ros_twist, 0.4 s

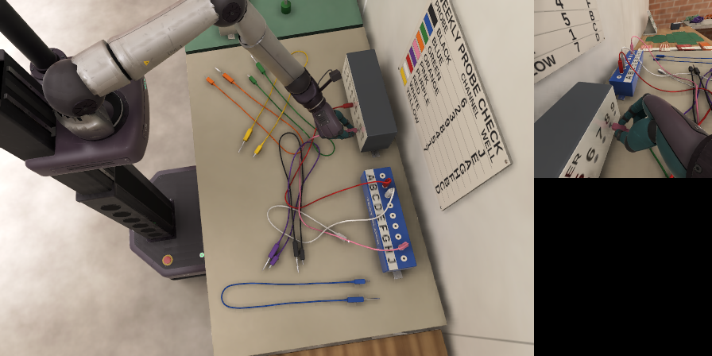R 691 13 57, 67 2 -74, 0 -100 -3, 0, tips 15 38 123, 16 59 125, 7 45 63, -10 43 56, -22 41 51. Base. Camera 423 -490 1168, 0 33 -94, 99 -14 -5

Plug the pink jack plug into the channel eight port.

twist: {linear: {x: 0.005, y: 0.000, z: 0.001}, angular: {x: 0.00, y: 0.00, z: 0.00}}
gripper: {position: 0.000}
thumb: {thumb_x: -0.002, thumb_y: -0.001, thumb_z: 0.001}
index: {index_x: 0.000, index_y: -0.003, index_z: -0.002}
middle: {middle_x: 0.000, middle_y: 0.000, middle_z: 0.000}
ring: {ring_x: 0.000, ring_y: 0.000, ring_z: 0.000}
little: {little_x: -0.001, little_y: 0.000, little_z: -0.003}
cmd_vel: {linear: {x: 0.000, y: 0.000}, angular: {z: 0.000}}
